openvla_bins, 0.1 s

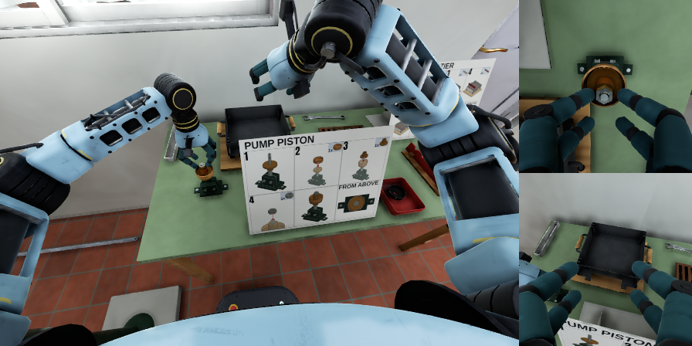R 32 -196 408, -26 -12 96, 93 -28 22, 57, tips 19 -37 131, 19 37 131, -19 37 131, -19 -37 131. L -183 -42 574, 0 60 80, -99 12 -9, 24, tips 19 20 131, 19 -20 131, -19 -20 131, -19 20 131. Base. Camera 1378, 0 -60 -80

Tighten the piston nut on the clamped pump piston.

128 128 128 128 128 128 132 128 128 128 128 128 128 128 128 128 128 128 128 125 129 127 128 101 92 54 128 128 128 128 128 128 128 128 128 128 128 128 128 128 128
